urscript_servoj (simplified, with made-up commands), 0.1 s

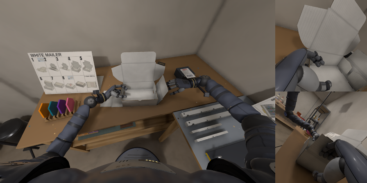R joints 44 49 -51 70 141 -79 -96, 511 -212 87, -4 63 -77, -5 77 63, 45, tips 16 20 124, 21 79 125, 4 81 125, -12 82 122, -27 84 109. L joints 5 29 -16 103 85 -36 16, 514 92 77, 2 -94 -35, -99 1 -10, 46, tips 19 -16 125, 24 -76 125, 8 -78 125, -10 -41 64, -22 -39 58. Torso joints 701. Base. Head 1 52. Camera 124 0 586, 62 1 -79, 1 -100 0
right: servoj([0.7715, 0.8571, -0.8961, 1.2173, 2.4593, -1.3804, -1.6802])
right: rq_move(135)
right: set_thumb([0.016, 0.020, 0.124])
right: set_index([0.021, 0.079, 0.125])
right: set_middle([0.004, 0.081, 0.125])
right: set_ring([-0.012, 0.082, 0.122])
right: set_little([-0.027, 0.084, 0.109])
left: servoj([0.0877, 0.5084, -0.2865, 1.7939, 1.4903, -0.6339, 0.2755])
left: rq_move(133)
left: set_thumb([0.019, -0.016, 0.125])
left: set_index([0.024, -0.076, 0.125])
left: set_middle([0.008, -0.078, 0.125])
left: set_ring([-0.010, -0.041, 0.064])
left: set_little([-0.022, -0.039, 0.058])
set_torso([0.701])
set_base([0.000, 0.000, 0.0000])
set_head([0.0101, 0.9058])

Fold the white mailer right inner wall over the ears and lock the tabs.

right: servoj([0.7419, 0.8106, -0.8820, 1.2715, 2.4932, -1.3133, -1.6647])
right: rq_move(118)
right: set_thumb([0.015, 0.013, 0.124])
right: set_index([0.021, 0.082, 0.125])
right: set_ring([-0.012, 0.081, 0.122])
left: servoj([0.0867, 0.5023, -0.2866, 1.7797, 1.5035, -0.6366, 0.2603])
left: rq_move(132)
left: set_thumb([0.015, -0.016, 0.125])
left: set_middle([0.007, -0.077, 0.125])
left: set_ring([-0.010, -0.041, 0.063])
left: set_little([-0.021, -0.039, 0.058])
set_base([0.000, 0.000, -0.0002])
